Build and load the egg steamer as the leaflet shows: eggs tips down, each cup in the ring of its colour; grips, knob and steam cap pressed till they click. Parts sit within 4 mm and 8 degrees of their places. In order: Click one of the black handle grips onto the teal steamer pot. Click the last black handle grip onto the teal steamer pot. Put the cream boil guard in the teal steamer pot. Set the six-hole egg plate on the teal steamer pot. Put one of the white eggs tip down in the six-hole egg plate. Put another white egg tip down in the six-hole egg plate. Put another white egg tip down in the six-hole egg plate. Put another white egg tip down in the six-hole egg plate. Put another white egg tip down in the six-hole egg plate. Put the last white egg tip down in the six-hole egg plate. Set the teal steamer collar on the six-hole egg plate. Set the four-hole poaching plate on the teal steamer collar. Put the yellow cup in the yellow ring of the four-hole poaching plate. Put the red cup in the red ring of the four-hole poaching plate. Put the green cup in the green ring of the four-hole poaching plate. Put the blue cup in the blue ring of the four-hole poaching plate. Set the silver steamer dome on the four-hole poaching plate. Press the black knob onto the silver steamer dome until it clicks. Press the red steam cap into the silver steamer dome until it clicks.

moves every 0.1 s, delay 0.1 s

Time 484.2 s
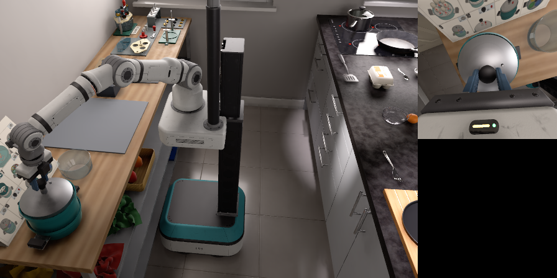C541 R348725449483598506535501593036e414655519

hold
hold
hold
R500505500
R500509500
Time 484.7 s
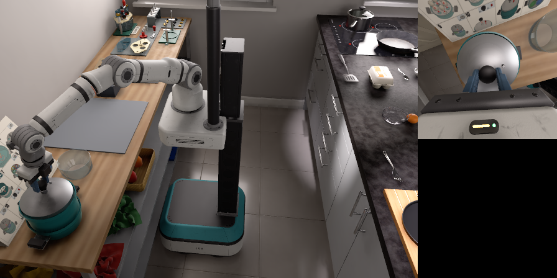C541 R348727449483598505535501593036e414655519

R500514500
R499518501
R499519501
R500517500
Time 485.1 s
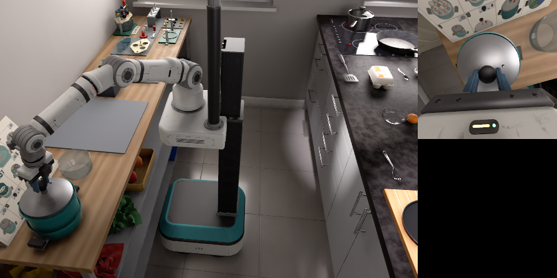C541 R348727449482598505535502593036e414655519

R500512500
R500507500
R501503500
R501500500
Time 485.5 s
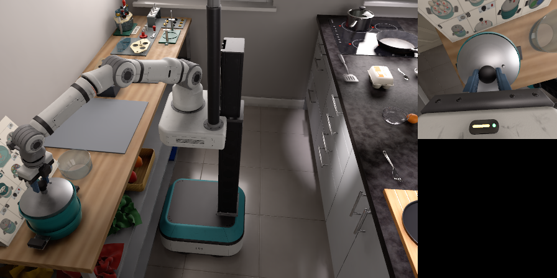C541 R348727449483598505535502593036e414655519

R501499500
hold
hold
R501499500500500499510
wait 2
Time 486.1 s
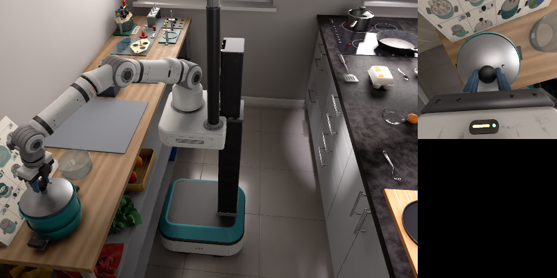C541 R348727449483598505536501593036e414655519

R500500501
R500494501
R502482500
R503480499
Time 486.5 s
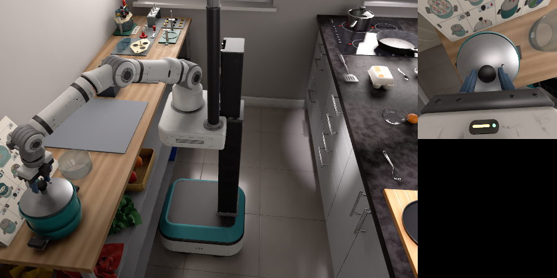C541 R348726449484599505536501593046e414655519

R502489499
hold
hold
hold
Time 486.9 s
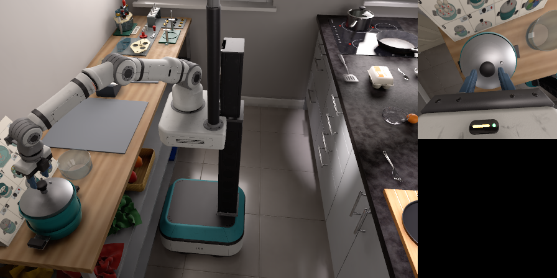C541 R349721449484599505535501593046e415653519

R501496511500498500479
R501493523500497499500
R500492541499495498500
R500496555499493497500
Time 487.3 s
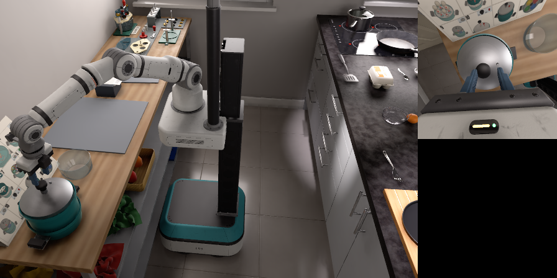C541 R349719456484599504532501595035e416643527

R501499563499492497500
R502502566499491496500
R502504567500490496500
R502506567500489496500
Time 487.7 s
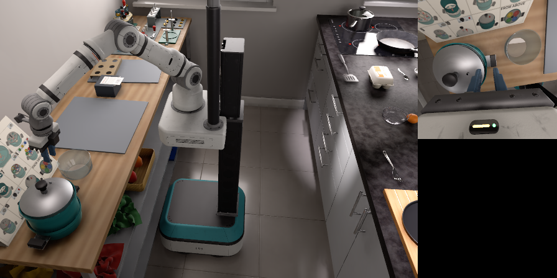C541 R349719483488599501520502598025e419626544

R502506567500489496500
R502507567500489495500
R502508566501489495500
R501508566501488495500
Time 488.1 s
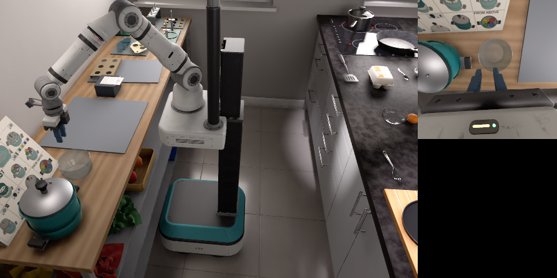C541 R349722509494600499505502600025e421619556

R501508566501488495500
R501508567501488495500
R502509566501487495500
R502509566502487495500
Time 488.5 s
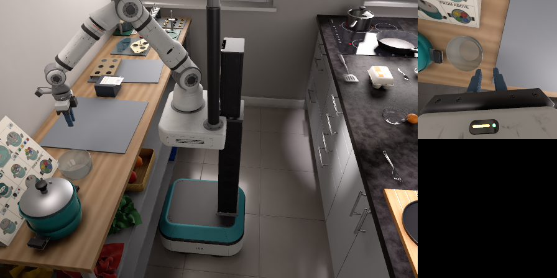C541 R350725538501600499487501599025e420615569

R501510567502487495500
R501510567502487495500
R501510567502486495500
R501510567503486496500
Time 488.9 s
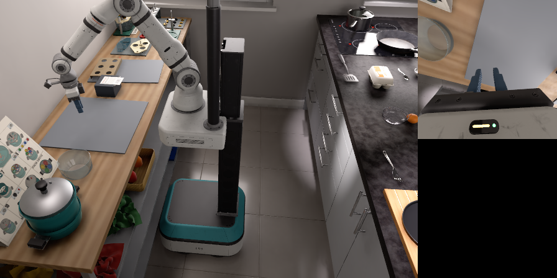C541 R350730567508600501468501595025e418614580

R500510567503486496500
R500510567503486495500
R500510567504486495500
R500511567504486496500
